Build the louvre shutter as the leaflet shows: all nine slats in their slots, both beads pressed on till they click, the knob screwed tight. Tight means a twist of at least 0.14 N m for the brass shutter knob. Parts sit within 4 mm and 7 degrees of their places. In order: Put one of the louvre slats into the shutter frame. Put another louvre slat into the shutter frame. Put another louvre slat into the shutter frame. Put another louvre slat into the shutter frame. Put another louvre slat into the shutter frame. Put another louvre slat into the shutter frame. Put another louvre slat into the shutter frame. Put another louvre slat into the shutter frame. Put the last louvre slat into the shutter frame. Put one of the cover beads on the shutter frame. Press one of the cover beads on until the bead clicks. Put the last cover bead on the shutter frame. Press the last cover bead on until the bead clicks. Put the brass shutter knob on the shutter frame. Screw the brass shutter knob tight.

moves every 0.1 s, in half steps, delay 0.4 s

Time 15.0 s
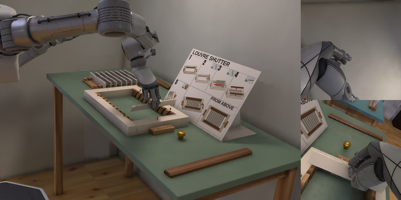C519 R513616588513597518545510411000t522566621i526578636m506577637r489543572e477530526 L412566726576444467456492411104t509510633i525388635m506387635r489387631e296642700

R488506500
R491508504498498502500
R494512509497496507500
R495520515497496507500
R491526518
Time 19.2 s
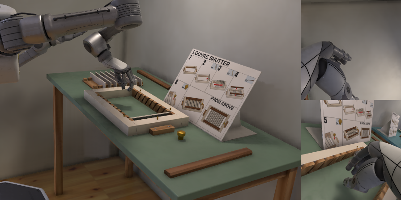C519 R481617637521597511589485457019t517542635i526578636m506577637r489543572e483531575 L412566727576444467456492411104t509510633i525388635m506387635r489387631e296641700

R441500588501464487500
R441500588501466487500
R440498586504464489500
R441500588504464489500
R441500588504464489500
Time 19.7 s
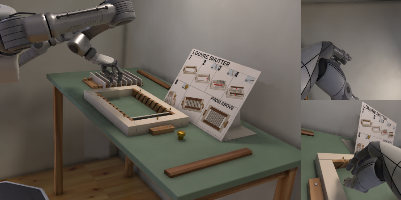C519 R465618662528595516596474487019t517542635i526578636m506577637r489543572e475531601 L412566727576444467456492411104t509510633i525388635m506387635r489387631e296641700

R442502587506464489500
R444508583506466489500
R449516578506468489500
R460528561506472491500
R474534540507478494500
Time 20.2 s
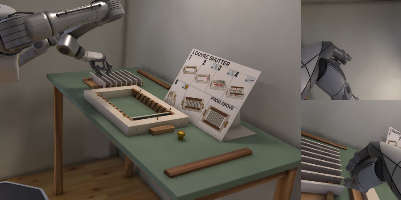C519 R449618686531591527592464517019t517542635i526578636m506577637r489543572e463532620 L412566727576444467456492411104t509510633i525388635m506387635r489387631e296641700

R487524517504486497500
R498508502
hold
hold
hold
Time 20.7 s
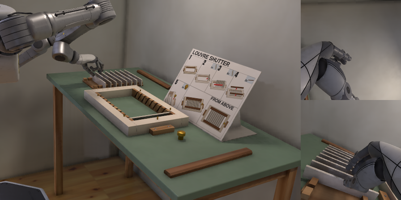C519 R438624703530587538582456537019t517542635i526578636m506577637r489543572e453536632 L412566727576444467456492411104t509510633i525388635m506387635r489387631e296642700

hold
R501498496
hold
R501498496
hold
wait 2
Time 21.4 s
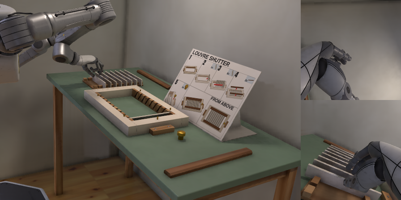C519 R438625703530587539581455538019t517542635i526578636m506577637r489543572e453537632 L412566727576444467456492411104t509510633i525388635m506387635r489387631e296641700

R500504500502500500500
R502512500504500499500
R500522500
R500526498
R500530498
R500528498
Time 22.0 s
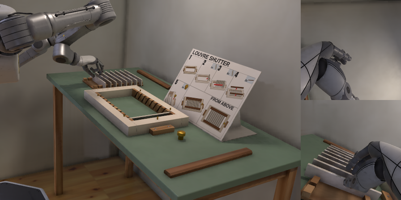C519 R439626703530587539581455537019t517542635i526578636m506577637r489543572e454537632 L412566727576444467456492411104t509510633i525388635m506387635r489387631e296641700

R500518498
hold
hold
hold
hold
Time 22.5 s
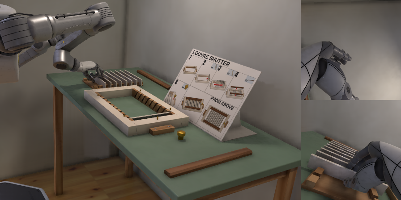C519 R439633703530587540581455537019t517542635i526578636m506577637r489543572e453543634 L412566727576444467456492411104t509510633i525388635m506387635r489387631e296641700

Rt503516493i499494499m500494498
Rt505526488i499493499
Rt505524487
Rt505522485m500497499
Rt505523483i499493499m500493498
Rt505522482i499489498m500489497
Rt505522481m500488496
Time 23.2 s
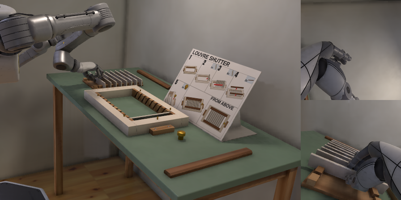C519 R439633703530587540581455537002t520555630i525573636m506573636r489543572e453544634 L412566727576444467456492411104t509510633i525388635m506387635r489387631e296641700

Ri499487497
Rt505519484
hold
hold
R502468498
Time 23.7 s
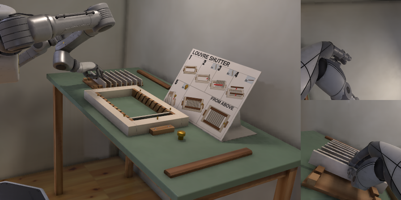C519 R439633703530587540581455537000t522565623i526577637m507576637r489543572e453544634 L412566727576444467456492411104t509510633i525388635m506387635r489387631e296641700

R503438493500504502500
R515422474499514504500
R531424451496524509500
R544444428494532511500
R554468413495536513500
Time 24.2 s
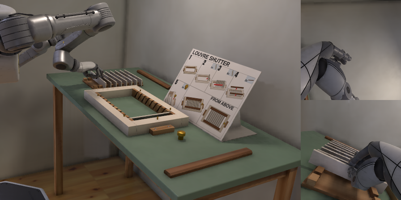C519 R439631703530587540581455537000t522566622i526578637m507577637r489543572e453542633 L412566727576444467456492411104t509510633i525388635m506387635r489387631e296641700

R559486408497538513500
R560494406497538513500
R562498404497540513500
R562500404497540513500
R562500404499538515500
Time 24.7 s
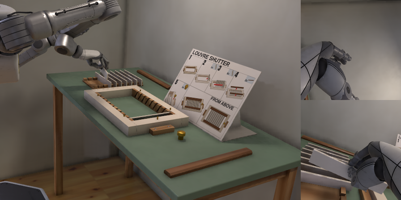C519 R448616689531590531591462519000t522566622i526578637m507577637r489543572e461530623 L412566727576444467455492411104t509510633i525388635m506387635r489387631e296641700

R561500402501538514500
R561500402501538514500
R561502402501538514500
R562500404503540514500
R561500402503540514500
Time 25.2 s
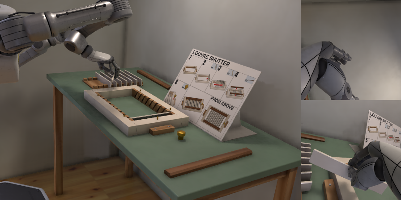C519 R464615665528594520596474488000t522566622i526578637m507577637r489543572e473530605 L412566727576444467455492411104t509510633i525388635m506387635r489387631e295641700

R562500404504538511500
R560500404504536511500
R559500402506538511500
R561500402506538511500
R562500404508538511500
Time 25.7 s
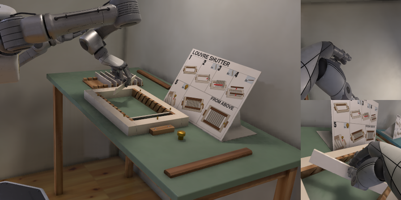C519 R480616640521597514588487455000t522566622i526578637m507577637r489543572e482530579 L412566727576444467455492411104t509510633i525388635m506387635r489387631e295641701

R560500404508536511500
R556504407510536508500
R552508414509534506500
R540522437507530505500
R524532460505522505500
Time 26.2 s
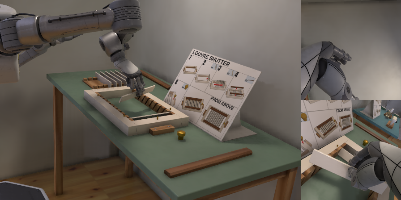C519 R496616615515598514568499427000t522566622i526578637m507577637r489543572e484531551 L412566727576445467455492411104t509510633i525388635m506387635r489387631e295641701

R511522483502512502500
R501506494
hold
hold
hold
